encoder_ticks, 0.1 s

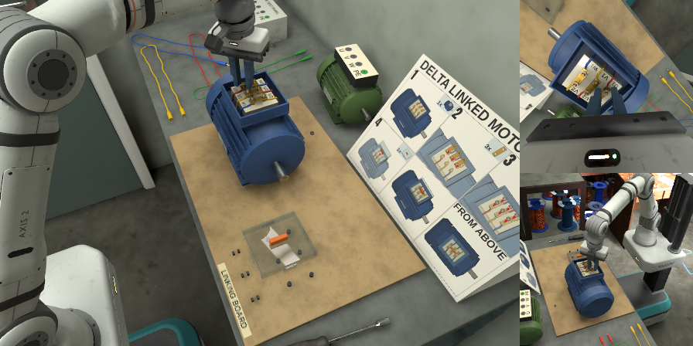R joints -32 31 73 0 76 166, 575 325 241, 1 0 -100, -72 69 0, 18. Torso joints 402. Base. Camera 374 -309 754, 21 59 -78, 92 -39 -5
1681,2401,2875,2048,2910,3937,18,402,0,0,2048

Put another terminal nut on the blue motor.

1681,2401,2875,2048,2910,3937,24,402,0,0,2048
